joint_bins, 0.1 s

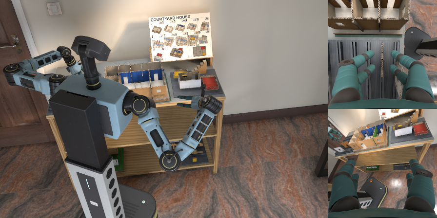R joints -44 37 81 127 -58 94 -116, 283 -395 271, 57 62 -54, 55 -78 -32, 112, tips 19 -66 131, 19 66 131, -19 66 131, -19 -66 131. L joints 76 98 -76 123 -76 73 -127, 386 339 161, 16 -30 -94, -87 -49 1, 34, tips 19 25 131, 19 -25 131, -19 -25 131, -19 25 131. Torso joints 675. Base. Camera -913 -793 1307, 69 32 -65, 39 -92 -4

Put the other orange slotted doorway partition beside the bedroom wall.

128 128 128 128 128 128 128 255 128 128 128 128 128 128 128 128 128 128 128 128 123 129 123 129 122 118 126 58 128 128 128 128 128 128 128 128 128 128 128 128 128 128 128 128
